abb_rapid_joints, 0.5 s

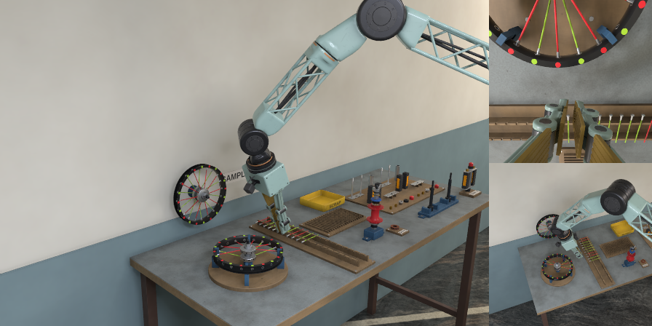R joints 4 61 80 -21 56 -30, 866 -154 98, -25 -28 -93, 66 -75 5, 10. Torso joints 260. Base. Camera 802 1319 733, 12 -95 -28, -99 -12 0
MoveAbsJ [3.6,60.9,79.5,-21.0,55.7,-30.3], vmax, fine, tool0;
g_MoveTo 10.0;
Set_torso [259.7];
Set_base [0.0,0.0,0.0];

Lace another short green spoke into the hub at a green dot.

MoveAbsJ [2.1,64.0,82.2,-27.9,56.9,-31.6], vmax, fine, tool0;
